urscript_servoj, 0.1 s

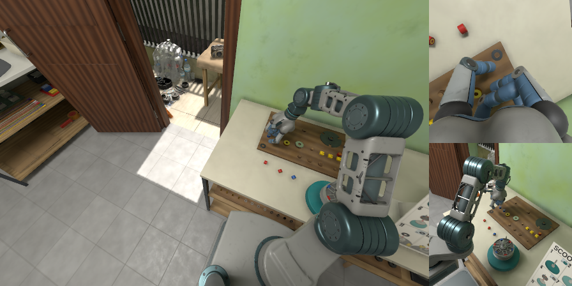R joints 35 -55 39 90 -21 48 19, 574 137 872, -7 22 -97, 96 28 0, 34, tips 0 -27 157, -15 0 130, 0 26 157, 23 0 97. Torso joints 582. Base. Camera 4 192 1542, 51 23 -83, 41 -91 0
servoj([0.6150, -0.9678, 0.6733, 1.5787, -0.3599, 0.8447, 0.3401])
rq_move(201)
set_thumb([0.000, -0.027, 0.157])
set_index([-0.015, 0.000, 0.130])
set_middle([0.000, 0.026, 0.157])
set_ring([0.023, 0.000, 0.097])
set_torso([0.582])
set_base([0.000, 0.000, 0.0000])

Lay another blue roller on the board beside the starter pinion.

servoj([0.5175, -0.6222, 0.8923, 1.3182, -0.8473, 0.8983, 0.4056])
set_index([-0.017, 0.000, 0.127])
set_ring([0.023, 0.000, 0.099])
set_base([0.000, 0.000, -0.0003])
